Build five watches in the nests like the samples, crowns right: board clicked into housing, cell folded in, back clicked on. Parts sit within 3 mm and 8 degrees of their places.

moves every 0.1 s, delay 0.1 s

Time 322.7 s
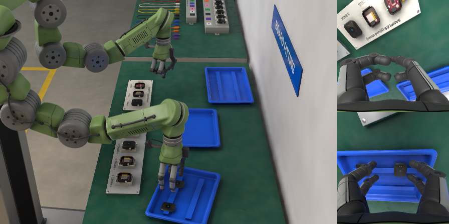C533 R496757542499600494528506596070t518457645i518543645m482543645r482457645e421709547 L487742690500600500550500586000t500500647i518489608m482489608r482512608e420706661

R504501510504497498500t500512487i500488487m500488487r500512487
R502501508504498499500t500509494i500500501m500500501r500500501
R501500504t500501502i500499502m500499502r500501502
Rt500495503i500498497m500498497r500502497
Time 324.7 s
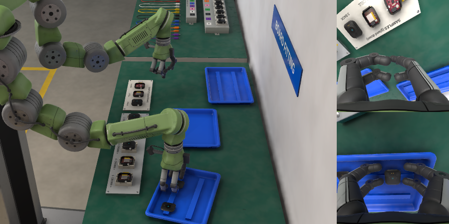C533 R497765546501600500528500596043t518471631i518529630m482529630r482471630e420713547 L487742690500600500550500586000t500500647i518489608m482489608r482512608e420706661

hold
Rt500506500i500495500m500496501r500505501
hold
Rm500495500
Rt500502500i500495500m500495500r500505500
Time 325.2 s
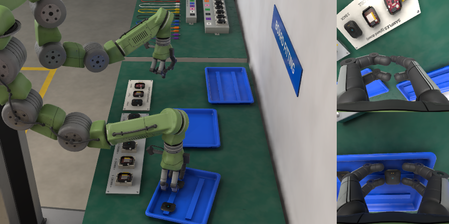C533 R498765546501600500528500596034t518476631i518526630m482526630r482474631e420713547 L487742690500600500550500586000t500500647i518489608m482489608r482512608e420706661

Rt500501500m500495500r500505500
Rt500501500r500504500
Rt500498500i500499500m500499500r500501500
Rt500500499i500497499m500496499r500504499
Rt500502498i500494497m500493497r500507497
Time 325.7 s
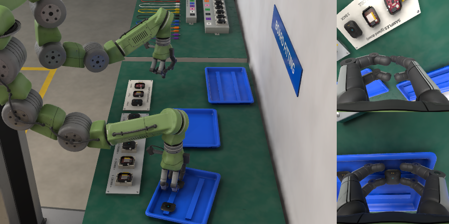C533 R497765546501600499528500596029t518477631i518522630m482523630r482476631e420713547 L487742690500600500550500586000t500500647i518489608m482489608r482512608e420706661

Rt500504498i500493497m500491497r500509497
hold
Rr500509496
R498497500
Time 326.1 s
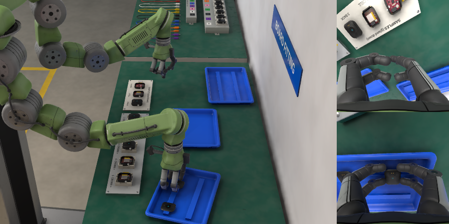C533 R498765546501600500528500596019t518480629i518515627m482523630r482476630e420713547 L487742690500600500550500586000t500500647i518489608m482489608r482512608e420706661

R498491499
R499481499t500499502i500506503m500498500r500503500
R498472500
R494471503r500504500
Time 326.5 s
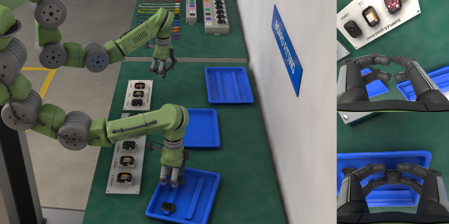C533 R497760546501600500528500596021t518480629i518517629m482523631r482477631e421712547 L487742690500600500550500586000t500500647i518489608m482489608r482512608e420706661

R488477507500498500500m500497499
R478485513500495500500r500504499
R468493520500493501500m500496498r500505499
R460497525500492501500m500495498
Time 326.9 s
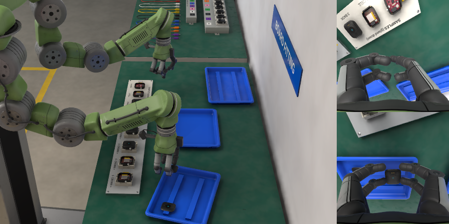C533 R490751550501600500524500597025t518479630i518520630m482523632r482477631e417709549 L487742690500600500550500586000t500500647i518489608m482489608r482512608e420706661

R455498528500491501500
R455498527500491501500r500506498
R459499525501491501500m500494497
R465499522501492501500r500506497
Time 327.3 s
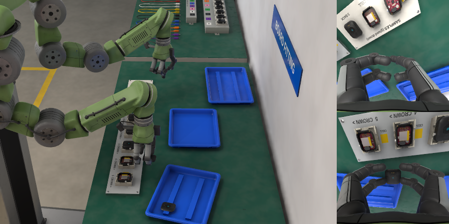C533 R472750562501600500511500599025t518479630i518520630m482523631r482477632e400712551 L487742690500600500550500586000t500500647i518489608m482489608r482512608e420706661

R471499518500494501500m500493497r500507497
R479500513500496501500
R487500507500497501500r500507496
R492500504m500492497r500508496
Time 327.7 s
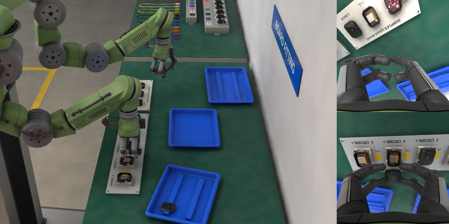C533 R461749569501600500502500600025t518479630i518520630m482523631r482477632e390713552 L487742690500600500550500586000t500500647i518489608m482489608r482512608e420706661

R496500501
hold
Rm500491496r500509495
hold
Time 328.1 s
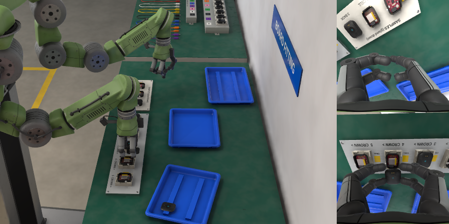C533 R459749569500600500501500600025t518479630i518520630m482523631r482477632e389712552 L487742690500600500550500586000t500500647i518489608m482489608r482512608e420706661

Rm500490496
Rr500510495
hold
Rm500489495
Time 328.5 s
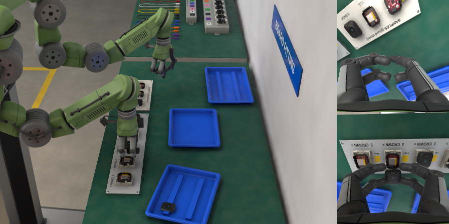C533 R459749569500600500501500600025t518479630i518520630m482523631r482477631e389712552 L487742690500600500550500586000t500500647i518489608m482489608r482512608e420706661

Rr500511495
Rm500488495
R497502500
R493505500m500488494
R489509500m500487494r500512494
R486513500501500500500
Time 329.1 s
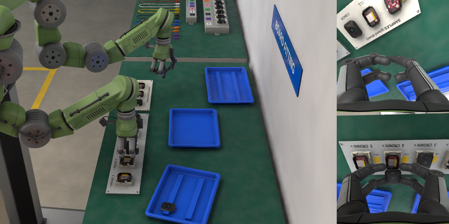C533 R458751570500600500501500600025t518479630i518520630m482523631r482477631e388713551 L487742690500600500550500586000t500500647i518489608m482489608r482512608e420706661

R487514499r500513494
R492512499m500486493
R496510500
R499508500m500485493r500514494
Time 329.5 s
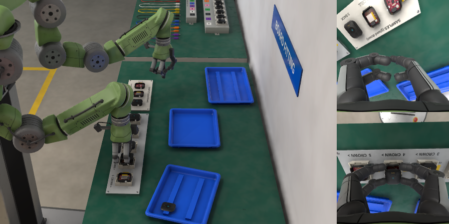C533 R454756570500600500501500600025t518479630i518520630m482523631r482477631e383717550 L487742690500600500550500586000t500500647i518489608m482489608r482512608e420706661

R499505500
Rm500485492
R499500499m500484492r500515493
R499500499
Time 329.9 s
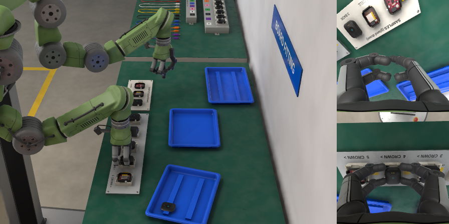C533 R454759570500600500501500600025t518479630i518520630m482523631r482477631e382719550 L487742690500600500550500586000t500500647i518489608m482489608r482512608e420706661

hold
Rt500499500i500502500
Rt500493500i500507500m500490493r500509494
Rt500490500i500510500m500494493r500505494
Rt500492500m500496494r500504494
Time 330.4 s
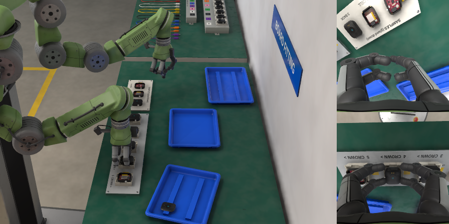C533 R454759570500600500501500600033t518475630i518524630m482523630r482477631e382719550 L487742690500600500550500586000t500500647i518489608m482489608r482512608e420706661

Rm500497495r500503495
Rm500499497r500502497
Rm500500499r500501499
R499497499m500501501r500499500
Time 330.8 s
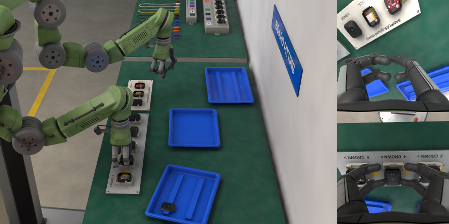C533 R454759570500600500501500600045t518469630i518530630m482523626r482476627e382719550 L487742690500600500550500586000t500500647i518489608m482489608r482512608e420706661

R499493499m500502502r500498501
R499491500m500504503r500496502
R499492500m500505503r500495503e501491500 Le500501500
R499495499m500505502
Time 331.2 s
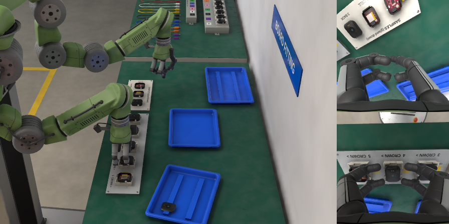C533 R454756570500600500501500600045t518469630i518530630m482526629r482473628e382717550 L487742690500600500550500586000t500500647i518489608m482489608r482512608e420706661

Rr500497502
Rm500502501
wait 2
Rt500505500i500497500m500497500r500503500
Rt500510500i500491500m500491500r500509500
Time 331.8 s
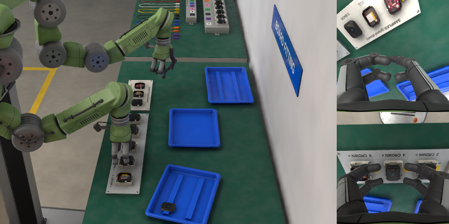C533 R454755570500600500501500600045t518470630i518530630m482530631r482470631e382716550 L487742690500600500550500586000t500500647i518489608m482489608r482512608e420706661

Rt500502500i500499500m500499500r500501500
Rt500502499i500496499m500496499r500504499
Rt500498500i500498500m500497500r500503500
Rt500502500i500495500m500495500r500505500
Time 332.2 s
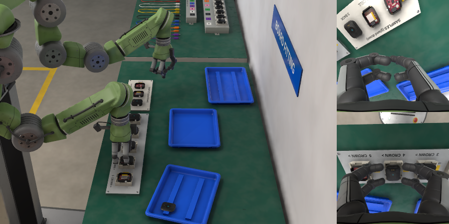C533 R454755570500600500501500600035t518475630i518526630m482526630r482475630e382716550 L487742690500600500550500586000t500500647i518489608m482489608r482512608e420706661

Rt500503501i500496501m500496501r500505501
Rt500504500i500496500m500496500r500504500
Rt500504500i500497500
Rt500503500
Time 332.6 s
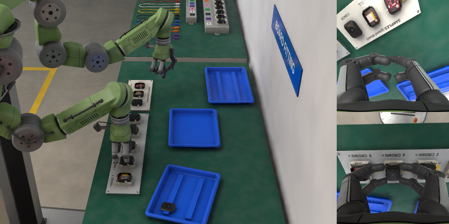C533 R454755570500600500501500600027t518478631i518521630m482520631r482480631e382716550 L487742690500600500550500586000t500500647i518489608m482489608r482512608e420706661

Rt500500499i500497499m500497499r500504499
Rt500501500i500499500m500499500r500501500
Rt500501499i500498499m500497499r500502499
R498500500500500502500t500501501i500500501m500501501r500498501
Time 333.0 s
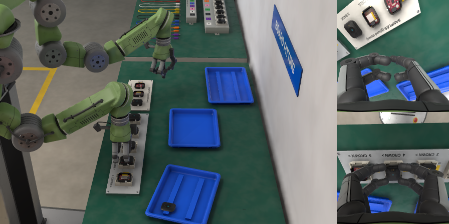C533 R454755570500600500501500600023t518480630i518519630m482518630r482483630e382716550 L487742690500600500550500586000t500500647i518489608m482489608r482512608e420706661

R497501500500500504500r500498500
R497503500500501505500
R497504500500501505500
R498506499500500504500
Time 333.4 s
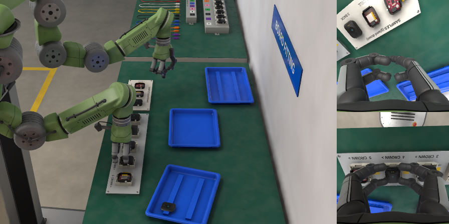C533 R453756570494600500502500600022t518481631i518519631m482519631r482481630e384714550 L487742690500600500550500586000t500500647i518489608m482489608r482512608e420706661

R498508499
R498509499
R498510499r500500501
R498512499
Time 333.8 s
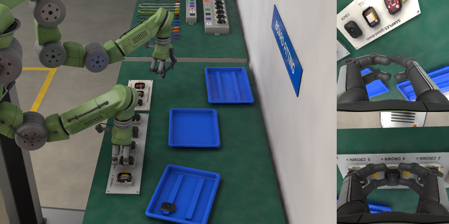C533 R452759570492600500502500600022t518481631i518519631m482519629r482480629e385715551 L487742690500600500550500586000t500500647i518489608m482489608r482512608e420706661

R497513498r500501503
hold
Rm500502505r500500505
Rr500499505
R497511499r500499506
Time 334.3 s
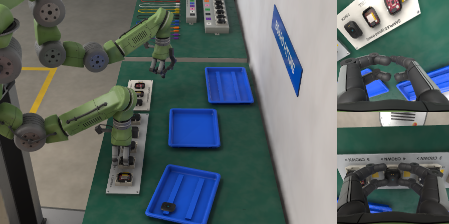C533 R453759570494600500502500600022t518481631i518519631m482518628r482482628e384716550 L486742690500600500550500586000t500500647i518489608m482489608r482512608e420706661

R497510499t500496500i500504500m500507506r500494506
R497503499t500491500i500510500m500514506r500487506
R497496498t500486502i500515503m500523508r500478509
R499486497500497502500t500486507i500518510m500534514r500467514
R502478495500493501500t500485514i500516514m500520513r500471515
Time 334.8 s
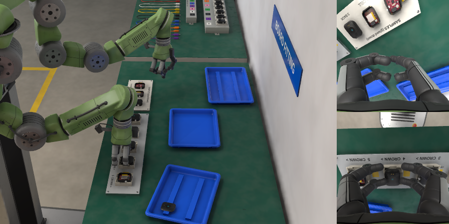C533 R452758570493600500502500600039t518472632i518527632m482528633r482475632e385715551 L487742690500600500550500586000t500500647i518489608m482489608r482512608e420706661

R506482491500485500500m500506508r500491508
R511490486499477500500i500504505m500495503r500504502
R516496481499469499500r500509499
R520499478500463498500
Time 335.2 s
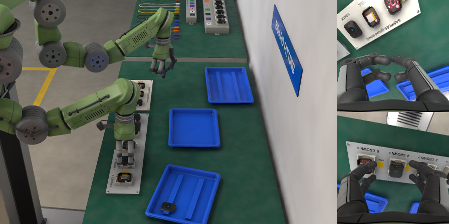C533 R455751566492600498480501598070t518458646i518543645m482546645r482452646e387708551 L487742690500600500550500586000t500500647i518489608m482489608r482512608e420706661

R521500477500460498500r500502500
R520500476499459498500
R520500476500459498500
R521500476500459498500
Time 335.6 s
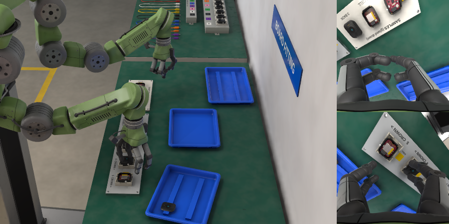C533 R465752556497600494429501570070t518457646i518543645m482544646r482457645e392705550 L487742690500600500550500586000t500500647i518489608m482489608r482512608e420706661

R521500476500460497500
R521500476501460498500
R520500475501459498500
R521500475501459498500
